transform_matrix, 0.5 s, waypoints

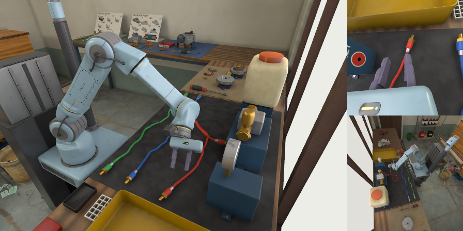R 579 -5 926, 20 -79 -58, -97 -23 -1, 33. Base. Camera 787 -388 1405, -40 73 -55, 88 47 -1
matrix: 0.128 -0.972 0.197 0.579 -0.562 -0.235 -0.793 -0.005 0.817 -0.009 -0.577 0.926; gripper: 0.033
base: 0.000 0.000 0.000

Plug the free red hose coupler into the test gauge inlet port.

matrix: -0.025 -0.999 -0.028 0.564 -0.617 0.038 -0.786 -0.038 0.786 -0.003 -0.618 0.910
base: 0.000 -0.001 0.000
